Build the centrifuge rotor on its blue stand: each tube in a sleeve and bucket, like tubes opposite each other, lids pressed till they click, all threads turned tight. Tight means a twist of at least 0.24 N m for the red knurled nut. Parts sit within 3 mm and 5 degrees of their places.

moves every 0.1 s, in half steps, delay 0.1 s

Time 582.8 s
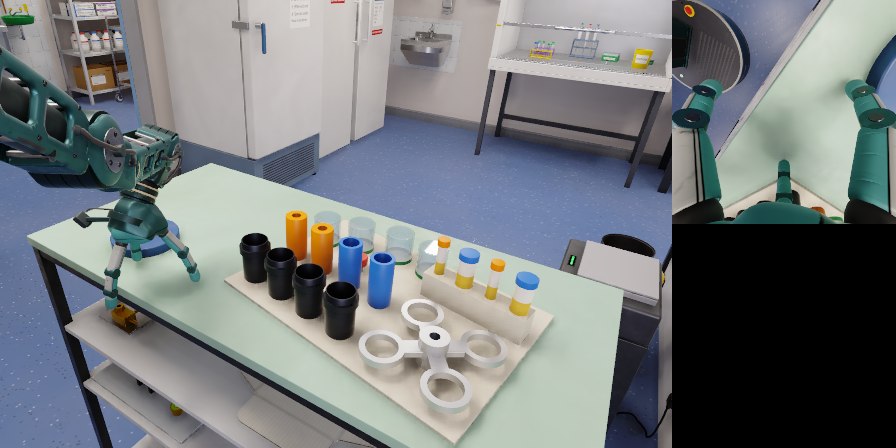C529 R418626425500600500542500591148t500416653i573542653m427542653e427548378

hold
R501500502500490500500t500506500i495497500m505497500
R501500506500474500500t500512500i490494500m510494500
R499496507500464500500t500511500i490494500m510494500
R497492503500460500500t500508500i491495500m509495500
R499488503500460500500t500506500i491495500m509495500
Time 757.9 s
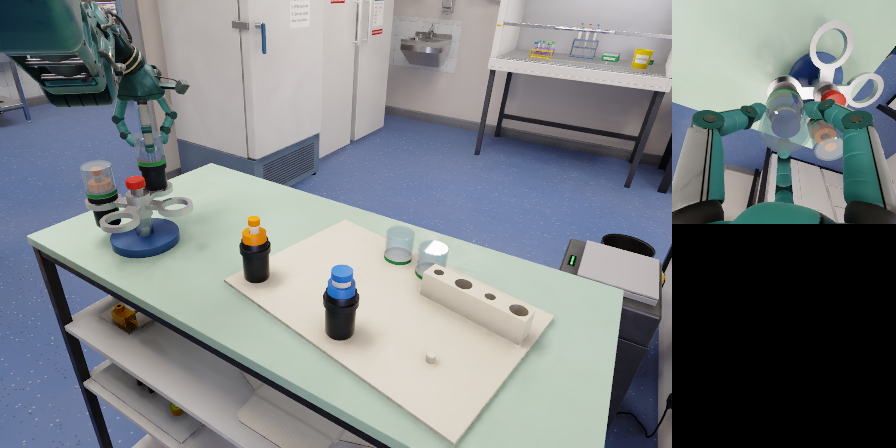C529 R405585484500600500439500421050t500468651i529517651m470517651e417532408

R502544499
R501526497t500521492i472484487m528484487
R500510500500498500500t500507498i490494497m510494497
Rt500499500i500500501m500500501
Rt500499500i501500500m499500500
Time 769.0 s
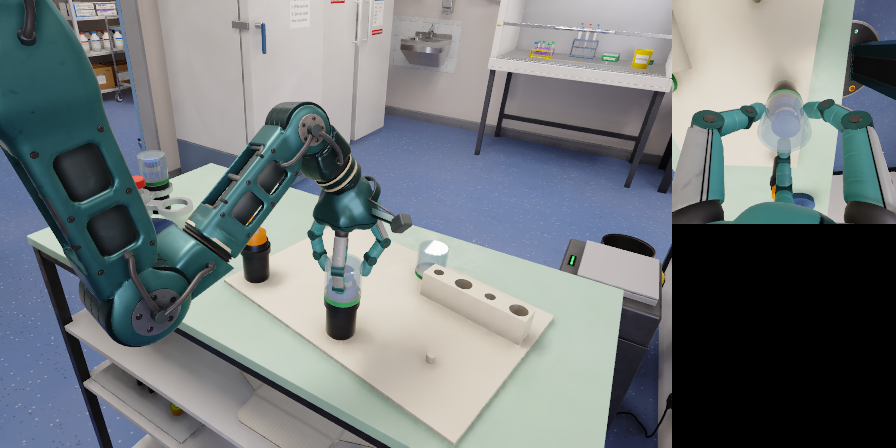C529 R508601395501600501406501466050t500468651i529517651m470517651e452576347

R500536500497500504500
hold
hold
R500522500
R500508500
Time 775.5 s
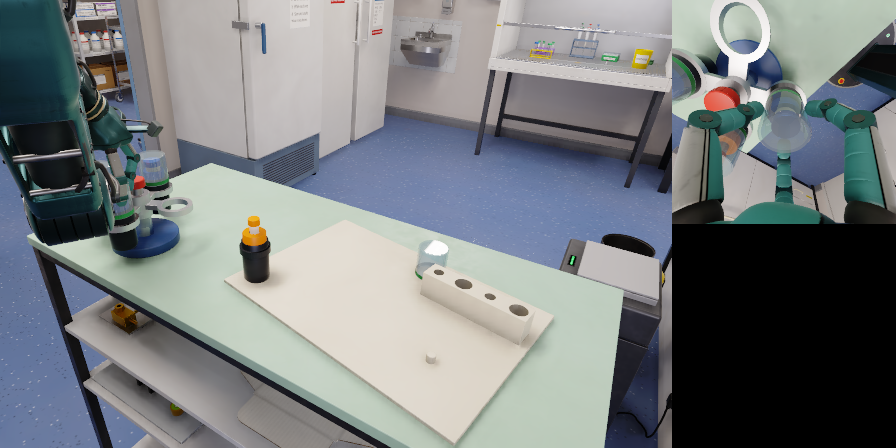C529 R400594445499600500466500406062t500461651i534520652m466520652e422565376

hold
R500488500
R500472500
R503450501
R508430498500502500500i500500501
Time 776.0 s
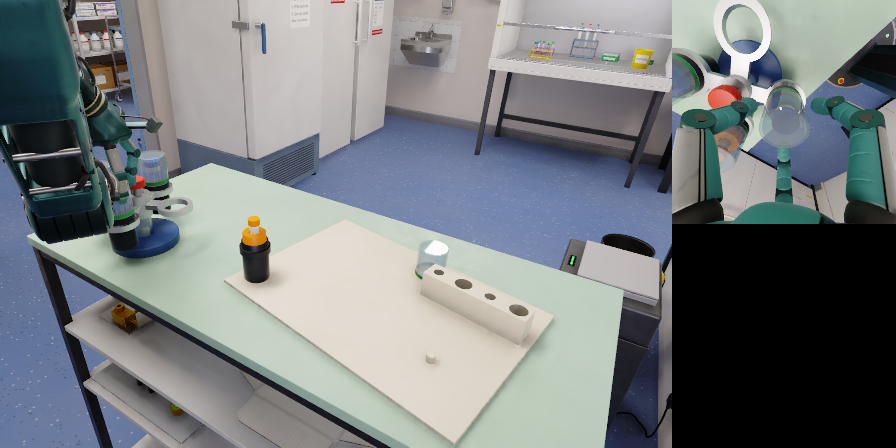C529 R400589445499600500466500406071t500456652i538522652m462522652e421564378

R524432499500506500500
R547452497500512500500
R573476496500520500500
R593498495501526502500
R604514494501530502500
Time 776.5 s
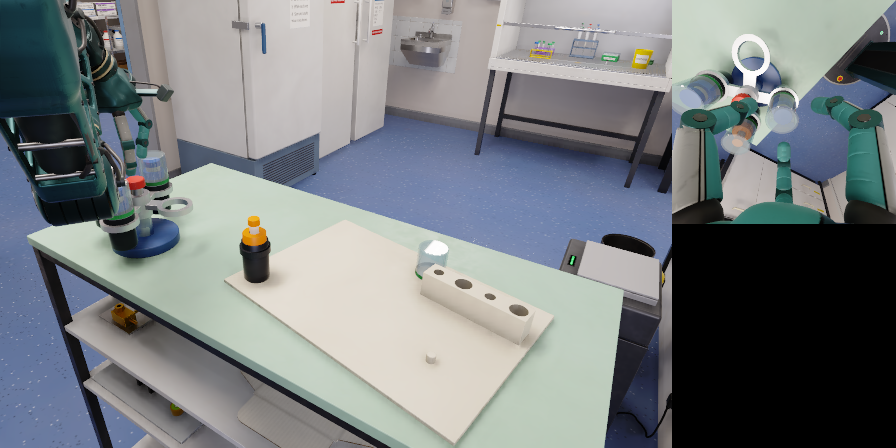C529 R413577444499600501455501410072t500456652i539522653m462522652e426563381

R607520495503530501500
R606522494502530499500
R606524494502530499500
R604524494502530499500
R604524494502530499500
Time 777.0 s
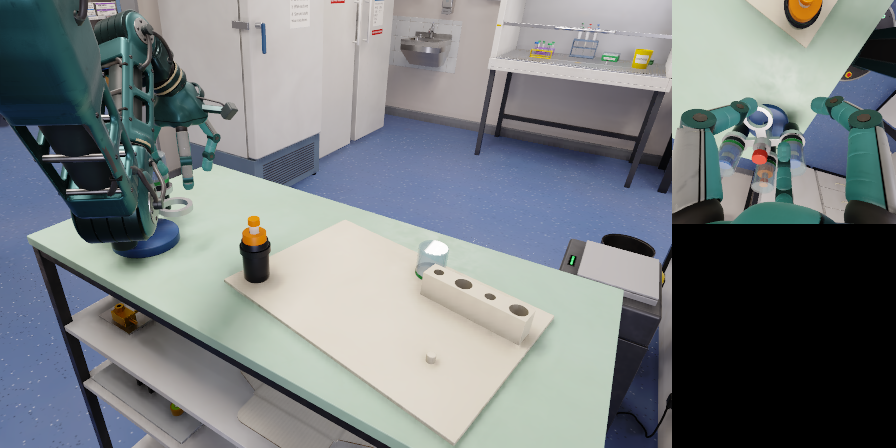C529 R442583443498600503432501427072t500456652i539522653m462522652e439567377

R604522494504528498500
R606522494504528498500
R604522494504530498500
R605524496502530499500
R604524494502530499500
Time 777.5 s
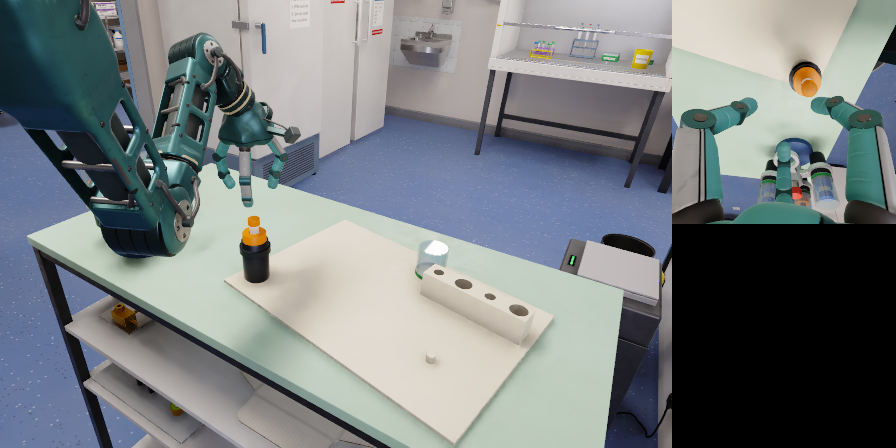C529 R471589441499600506414503449072t500456652i539522653m462522652e449568375

R604522494504530498500
R604522494504528498500
R605522496504530498500
R605522496503530496500
R604522494503530496500
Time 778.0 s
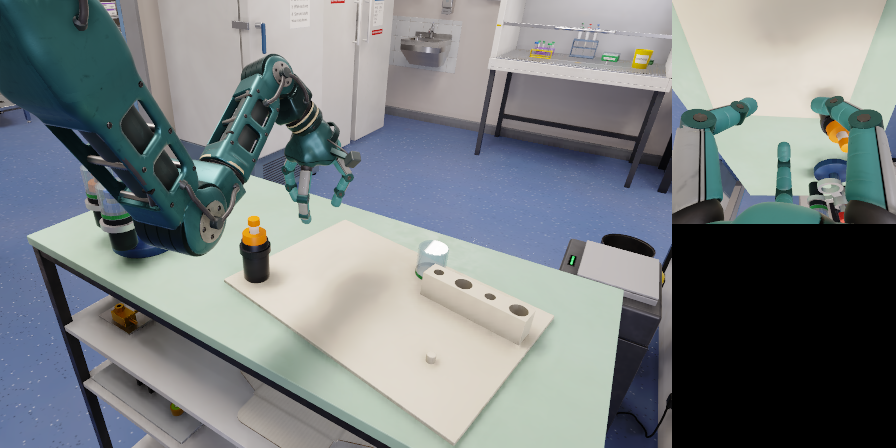C529 R500595440501600509403503475072t500456652i539522653m462522652e460566376

R606522494503530496500
R604522494503528496500
R604522494503528496500
R605522496503530496500
R603522497503530496500
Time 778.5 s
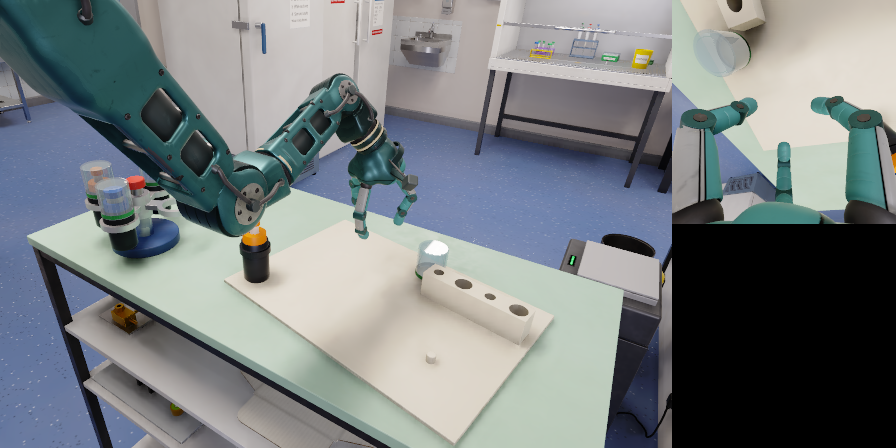C529 R529602438506599509400505502072t500456652i539522653m462522652e473559381

R603522497503530496500
R588518498503526496500
R565512497503518496500
R537506498501510497500
R512500501
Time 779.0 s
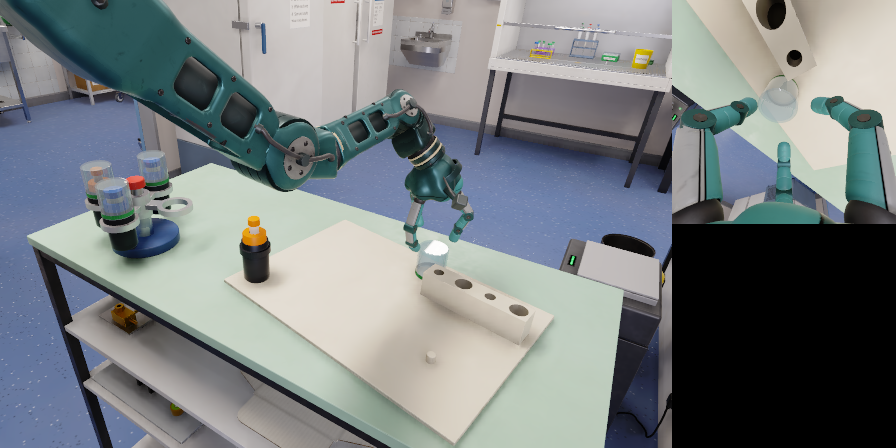C529 R552607437509599510403507525072t500456652i538522653m462522652e486546387

hold
hold
R500502500
R500512500
R500526500
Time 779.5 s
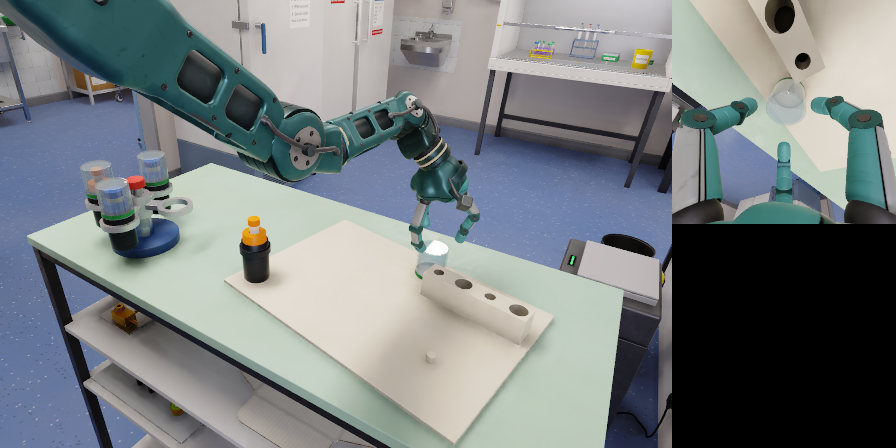C529 R552607438510599510404507526072t500456652i538522653m462522652e486546387

R501540502
R501546502
R498538501
R498524501502498499500t500503500i497498500m502499501
R500512500t500508500i492496500m507496501
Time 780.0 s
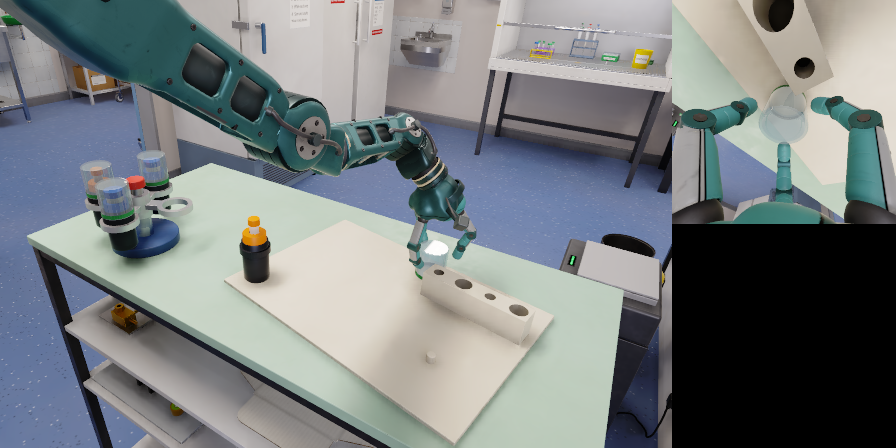C529 R552617438510599510404507525071t500456652i538522653m462522652e488543389

R501504497500502500500t500512500i489494500m510494500
Rt500502500i498499500m502499500
Rt500506499i492495498m508496498
Rt500513496i483490493m516491494
Rt500520493i475485489m525486489
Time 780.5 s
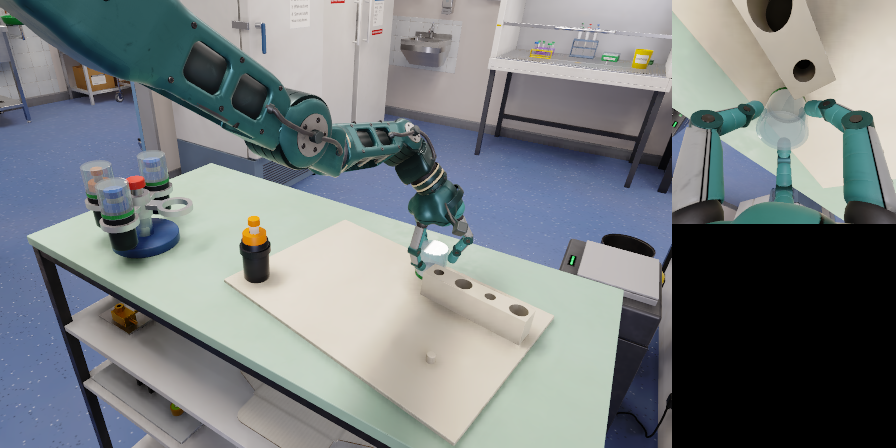C529 R553618438510599510404507526053t500465652i530518652m470517652e488543389

hold
hold
R500482500t500527489i467481482m532482483
R497462499t500529487i464479479m534480480
R484438499500496500500t500530487m535480480
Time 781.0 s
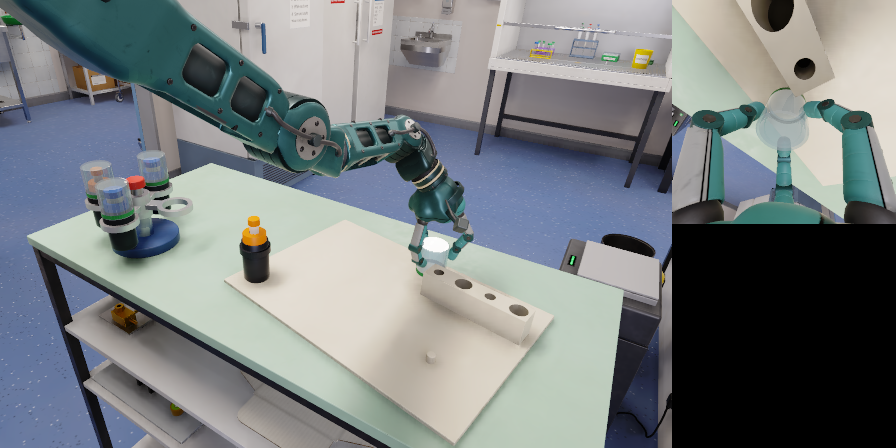C529 R552614438510599510404507526051t500466652i530517652m471517651e487545388

R468420498500492500500i464479479
R445422496500488500500i464479478
R424432494498482501500
R408446493499478503500
R401458492499476503500
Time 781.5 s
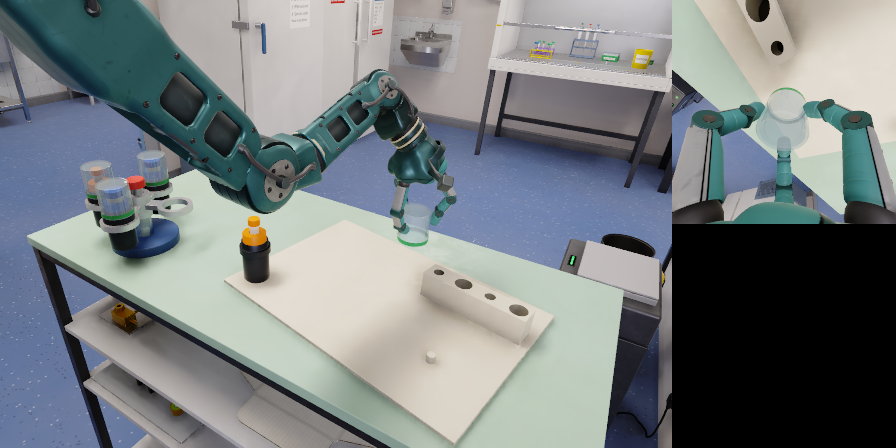C529 R536595436509599512401508513051t500466652i530517652m471516651e475557381

R396468492498476501500
R396474492498476501500
R396478492498474501500
R395478493499474503500
R395478493499476503500
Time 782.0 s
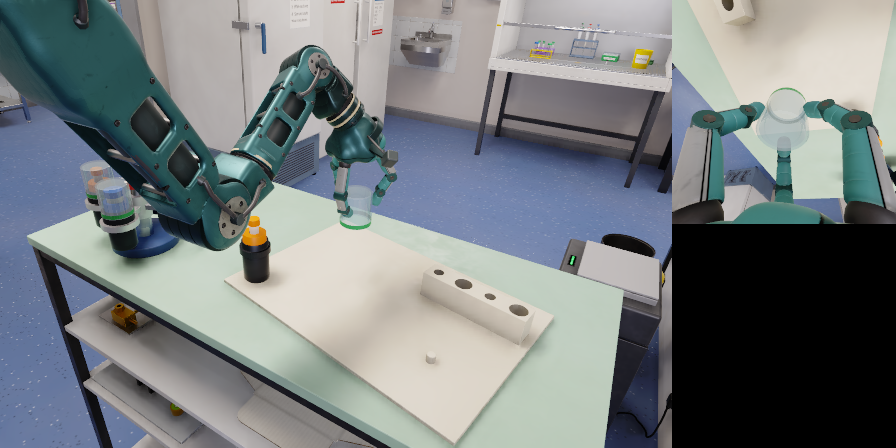C529 R508587434506599513401508489051t500466652i530517652m471516651e461566375

R395478493498476501500
R395478493498474501500
R395480493499474503500
R396486492499476503500
R402490494500476500500
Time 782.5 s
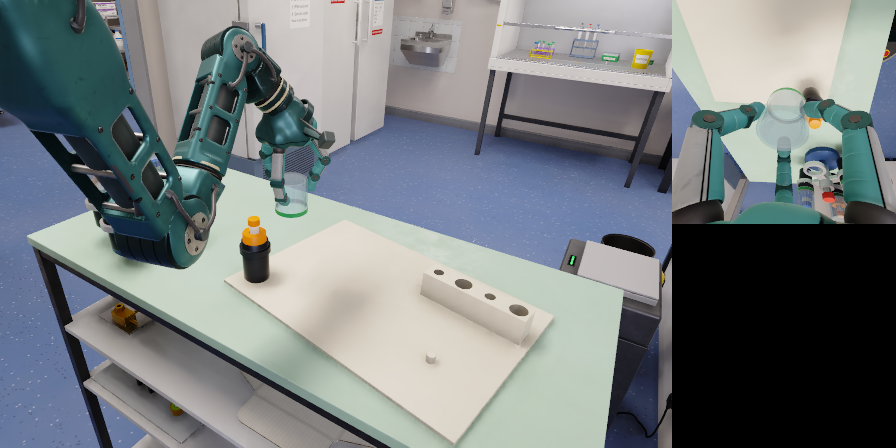C529 R479582432503599514406508467051t500466652i530517652m471516651e450570370

R427500495500482500500
R457510498499490503500
R482510500499496503500
R494506501
hold
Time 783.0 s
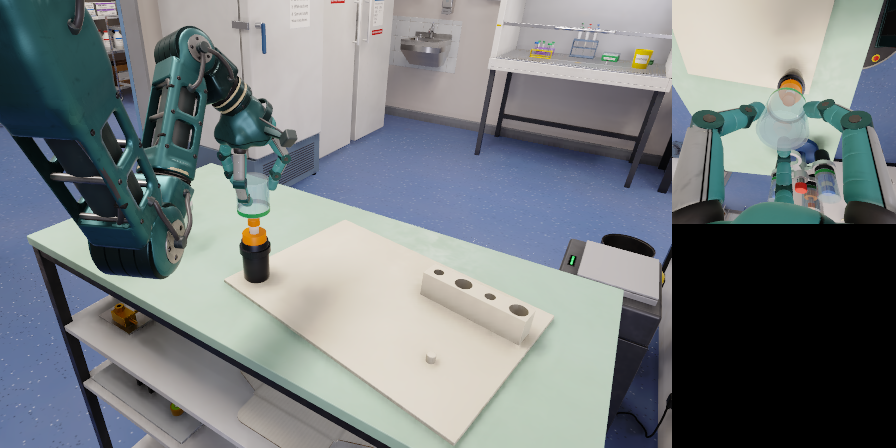C529 R468583431502599514409508458051t500466652i530517652m471516651e446572367

hold
hold
R497518499498500501500
R498536501496500500500
R500542500
R500538500502500499500
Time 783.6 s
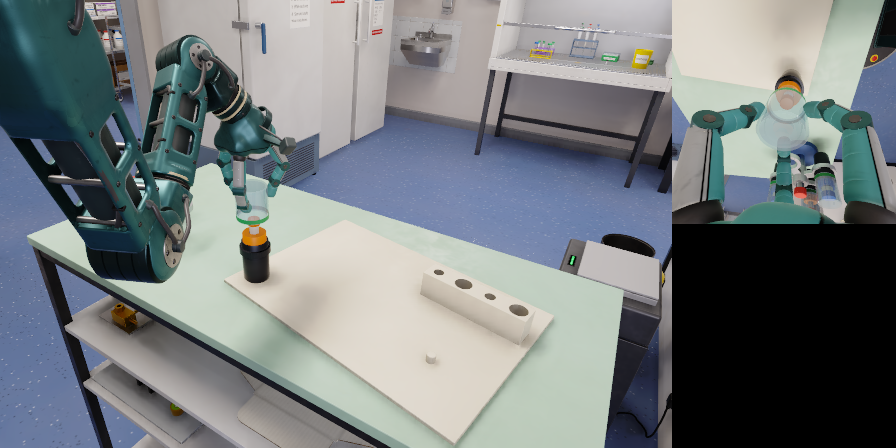C529 R467588431502599512409506458051t500466652i530517652m471516651e445573365

R499532494510500497500
R497524490518500496500
R496520487520500495500t500530486i464478478
R496518487515500495500i464478478
R498514492i464478478
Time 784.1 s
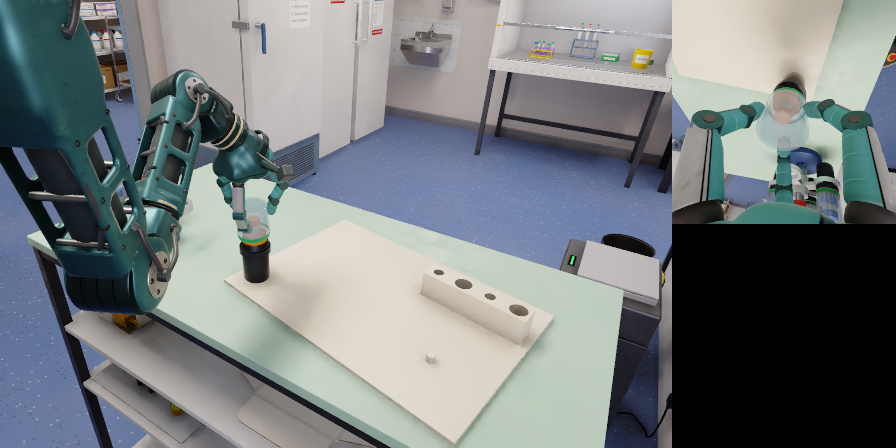C529 R467596429505597523410514459051t500466652i530517652m471517651e444576351

R499508498i464478478
R503504505500500500500i464478478
R503502512i464478478
R503502512495500503500i464478478
R502502508490500503500i464478478
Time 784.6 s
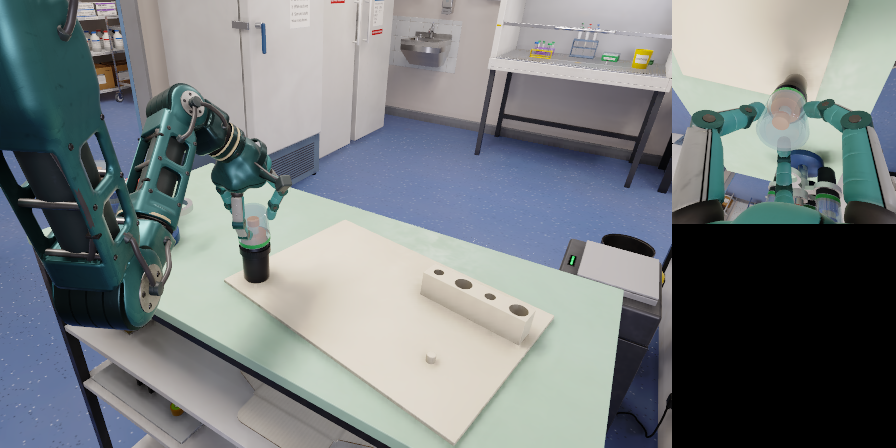C529 R467598430505597524410515459051t500466652i530517652m471517651e444576352

R502504508486500502500i464478478
R502504508484500503500i464478478
R503506505488500503500i464478478
R501508502495500503500i464478478
R500504500498500501500i464478478m535481480
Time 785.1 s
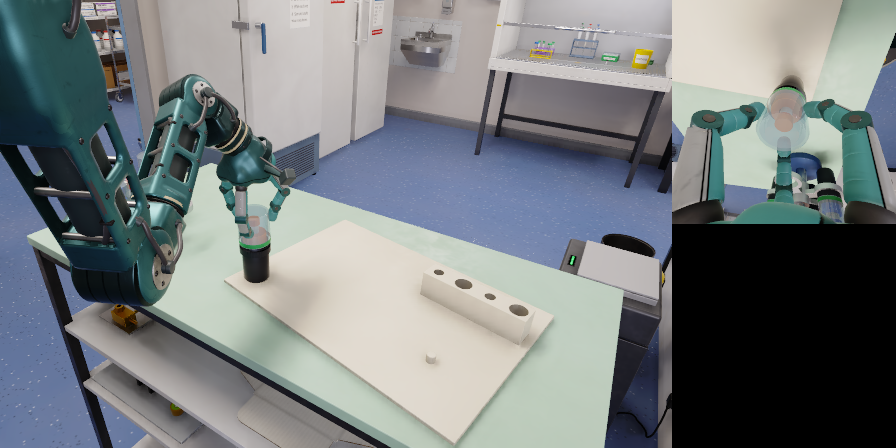C529 R468599432502599513410508458051t500466652i530517652m471517651e445574359

Ri464478478
Ri464478478
Ri464478478m535481480
R500502500i464478478m535481480
R500508500i464478478m535481480
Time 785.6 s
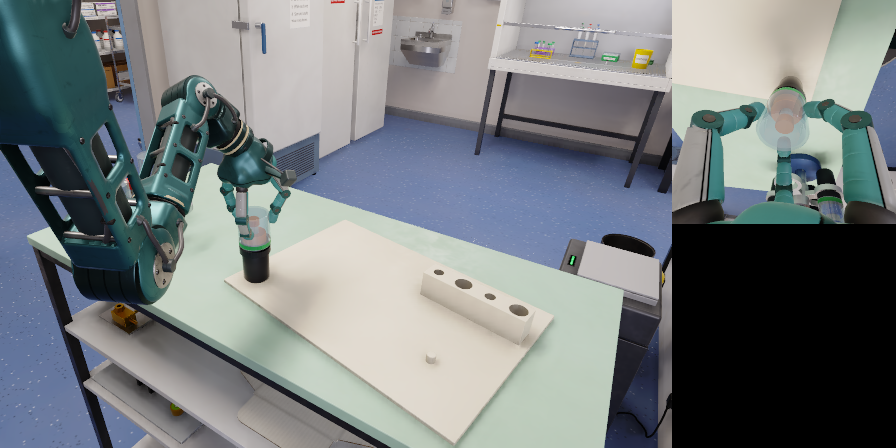C529 R468600432502599512410507458051t500466652i530517652m471517651e445574359

R500514500i464477478m535481480
R500518500i464477478m535481480
R500524500i465478479
R501530502i465478480m535481481
R501536502
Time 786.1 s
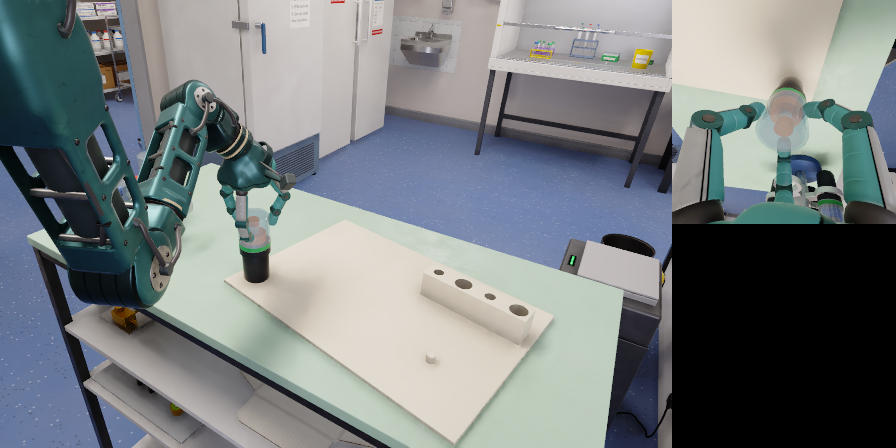C529 R468601431503599514410508458051t500466651i530517651m471516651e445574358

hold
hold
R501522502
R501508502
R501488502
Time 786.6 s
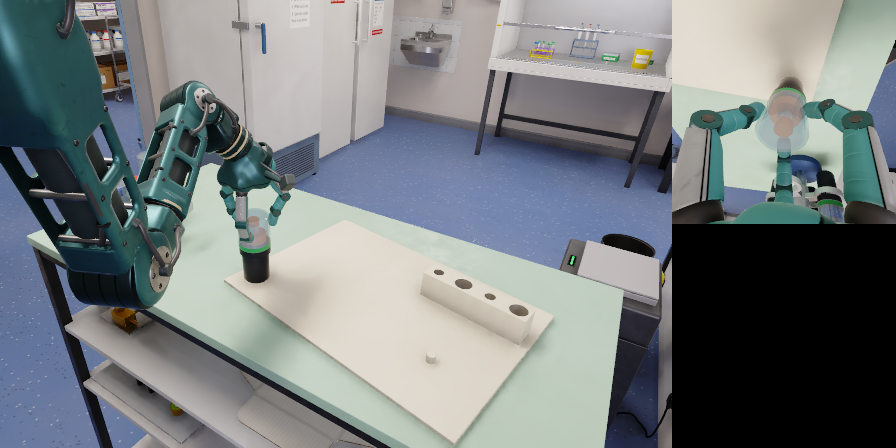C529 R468601431502599513410508458051t500466651i530517651m472516651e445574358

R501466502
R500456500t500529487i463479478m535480479
R498464496
R498478496
R500490500
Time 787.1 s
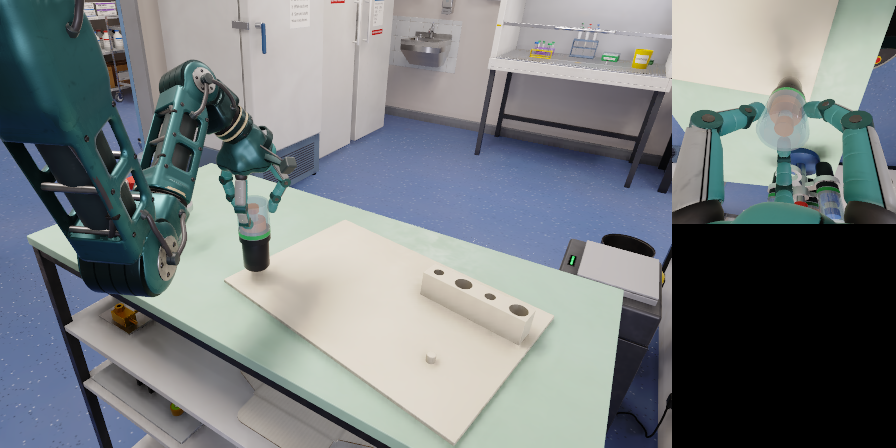C529 R468593431502599513410507458051t500466651i530517651m471516651e445573362

hold
hold
hold
hold
R494482501
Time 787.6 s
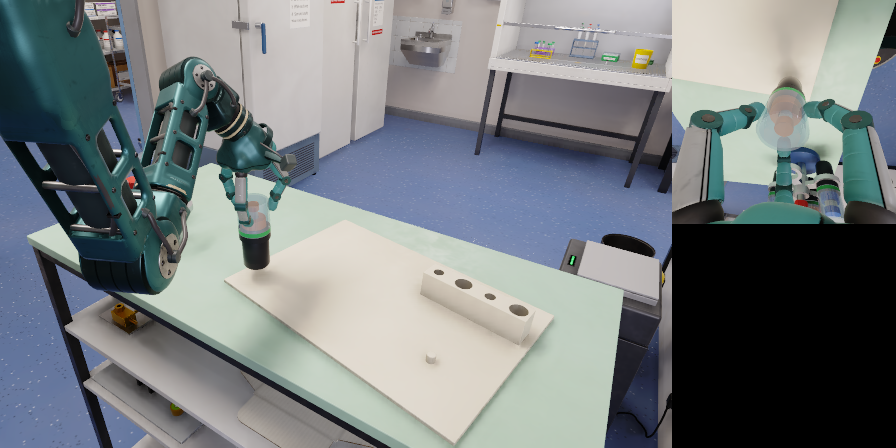C529 R468593432502599512410507458051t500466651i530517651m471516651e445573362

R486466507
R467452525500496500500
R446448539498494501500
R430452547498494501500
R422460551500494500500
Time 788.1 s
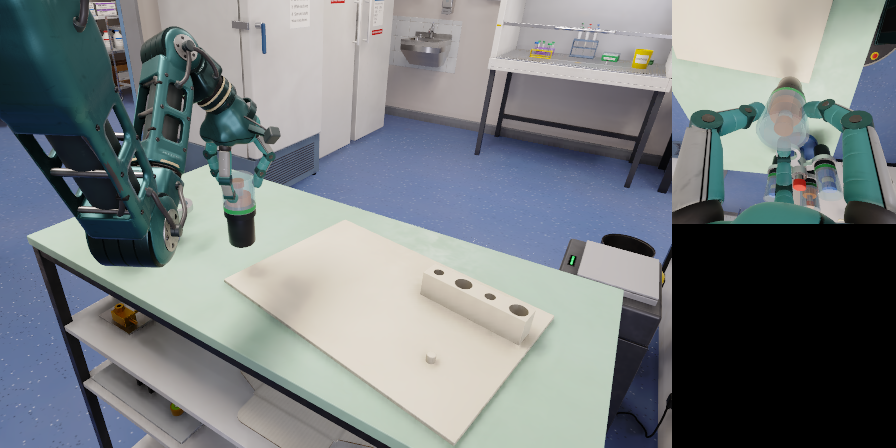C529 R457582439502599512411507455051t500466651i530517651m471516651e442569374

R419466552500492500500
R417470553501492502500
R419474552499492503500
R419478552498492501500
R420482554500492500500
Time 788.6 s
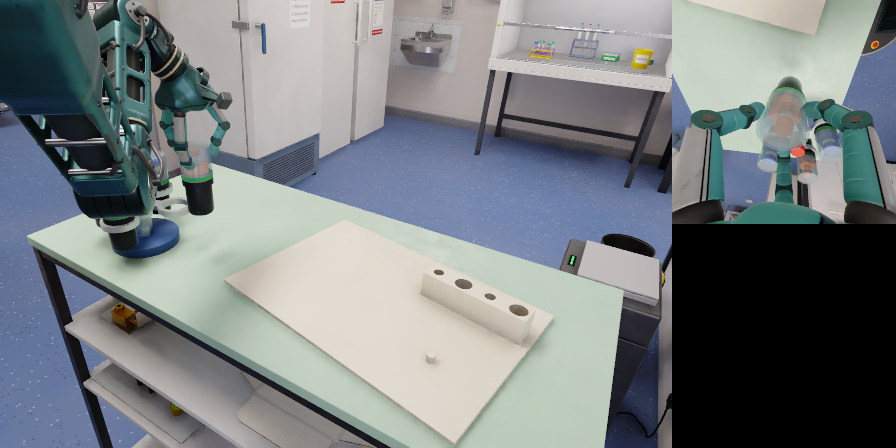C529 R434574454501599511414506449051t500466651i530517651m471516651e431559388

R424488550501494502500
R446500535501496502500
R471508518
R489506505503498501500
hold
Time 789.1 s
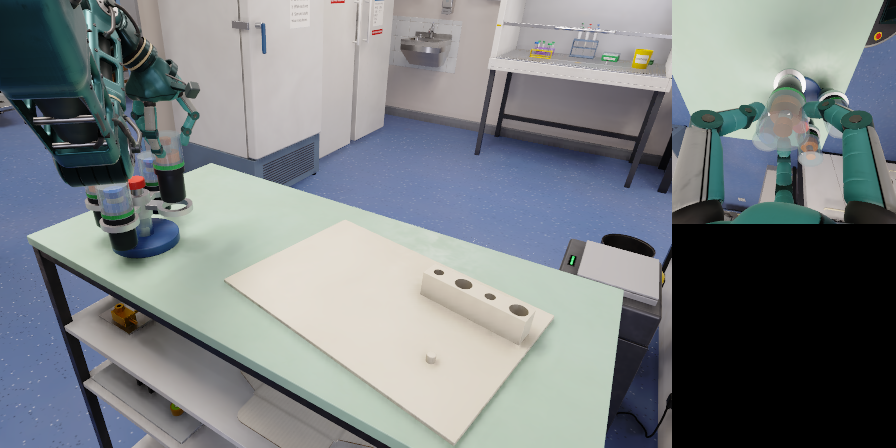C529 R421575462500599511416506445051t500466651i530517651m471516651e424554393

hold
hold
hold
R502508499
R502516499
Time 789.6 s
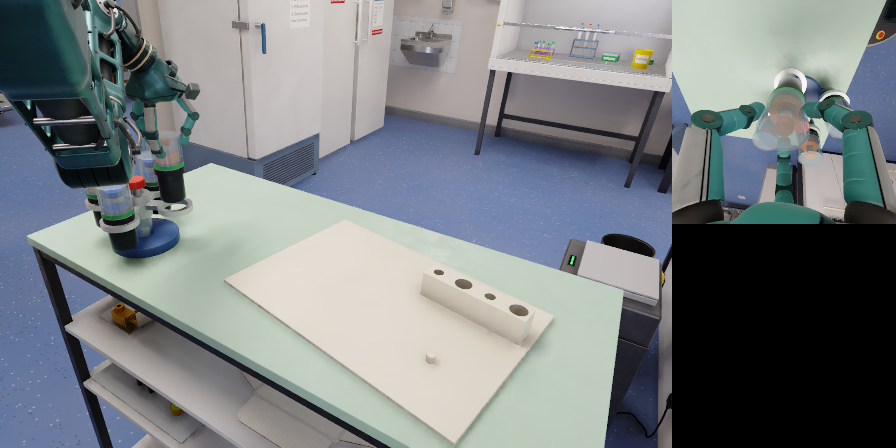C529 R421576462500599512417506445051t500466651i530517651m471516651e425554393

R502520499
R502520499
R501528497
R499538498
R500548500
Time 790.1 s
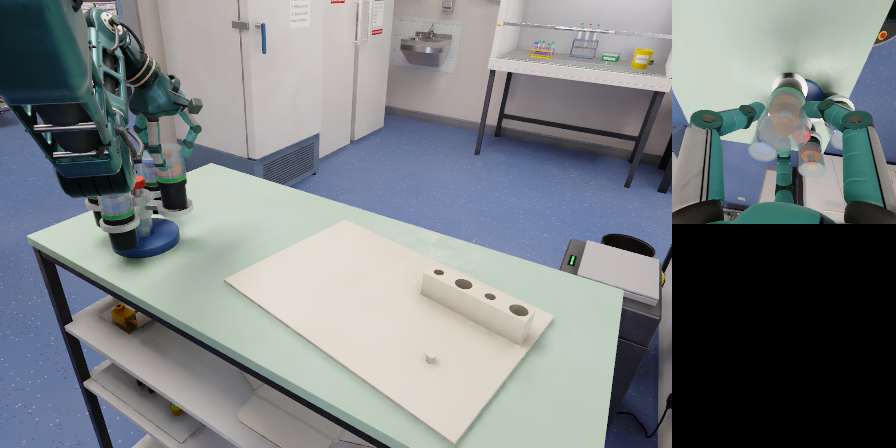C529 R422584462500599512416506445051t500466651i530517652m471516651e426557390

R499554498
R502542499
R502526499t500522492i471483486m528485487
R500510500500498500500t500508498i489494497m510494497
R499502498t500499500i500500501m500500501
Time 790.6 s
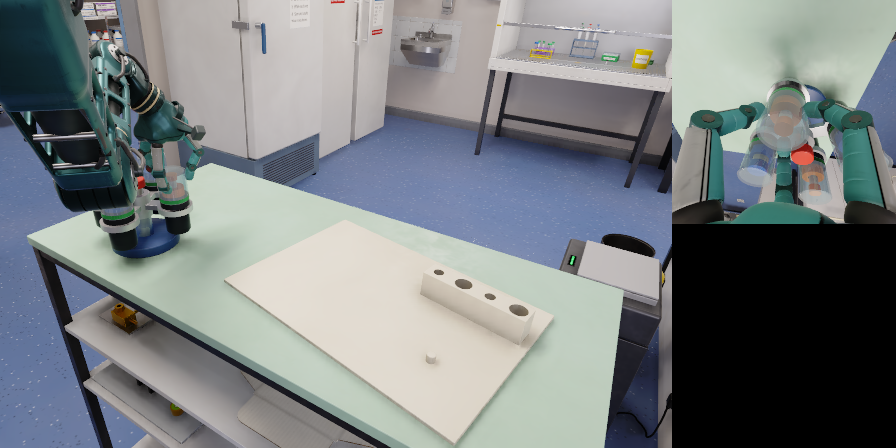C529 R422593462500599512417506445052t500466651i530517652m471517652e427559387

R500502500500498500500t500499500i501500500m499500500
R500504500t500499500i501501500m499501500
Rt500499499i501501499m499501499
Rt500495500i505503500m495503500
Rt500491500i507504500m493504500
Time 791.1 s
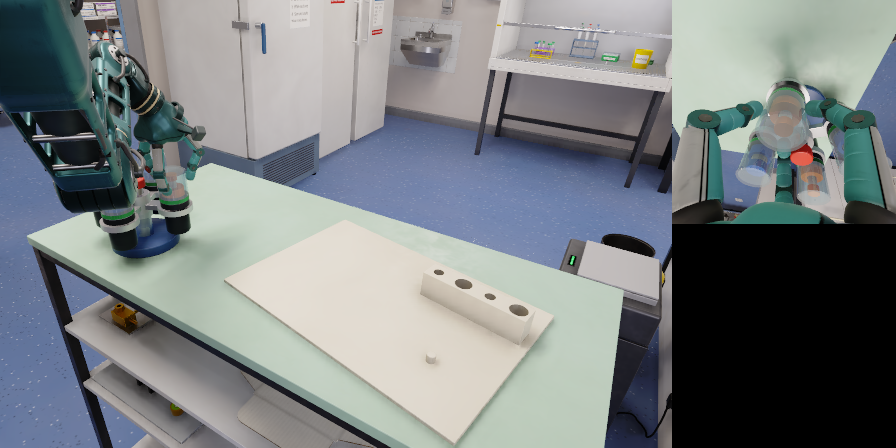C529 R422594462499599512417506444059t500462651i533519652m468518652e427560386

Rt500494501
R500498500
R500488500i501500501m498501501
R500474500t500499500
R505450502
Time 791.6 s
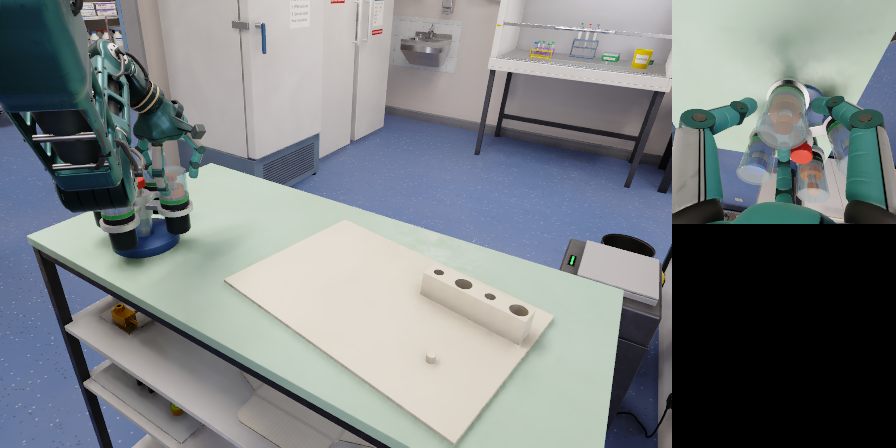C529 R422591462499599512417506444073t500456652i539522653m462522653e427559387

R512426501i501500500m499501500
R523414502t500498501i502501500m498501500
R537414507t500499501i501501500m499501500
R551422509t500497500i503501500m497501500
R563432512
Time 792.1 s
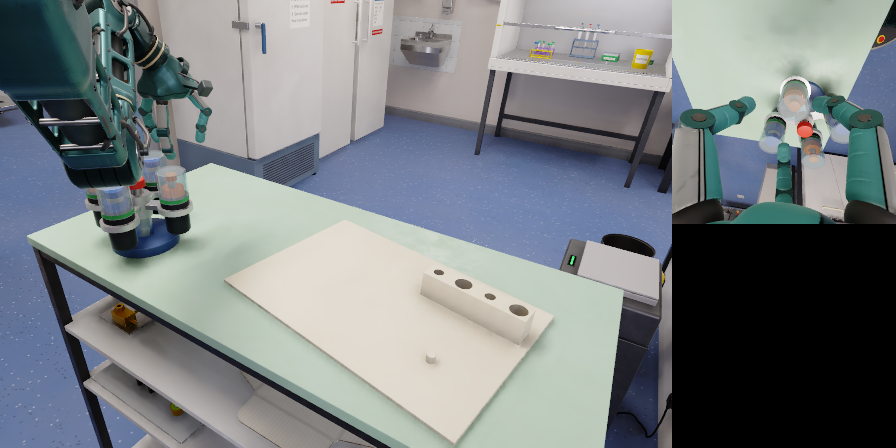C529 R430569463499599512417506444076t500453653i540523653m460523653e428553395

R558448510
R541464507
R521480503
R507494501
hold
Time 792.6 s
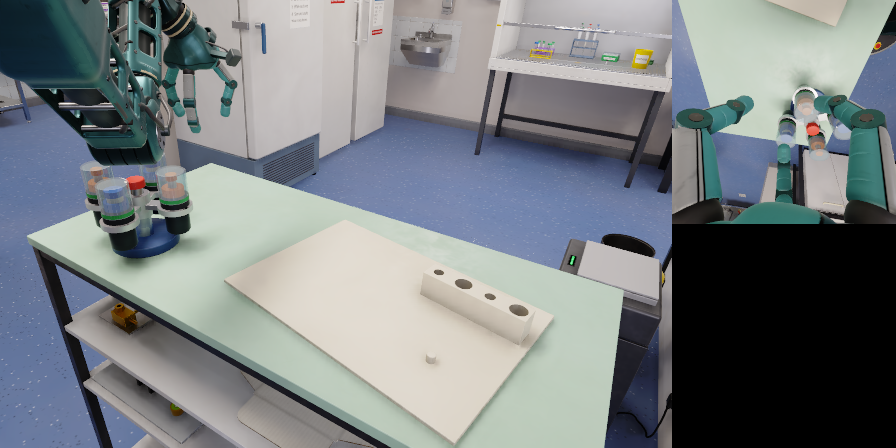C529 R439561465499599512417506444080t500451652i542524653m458524653e433549400

hold
hold
R500500500
hold
hold
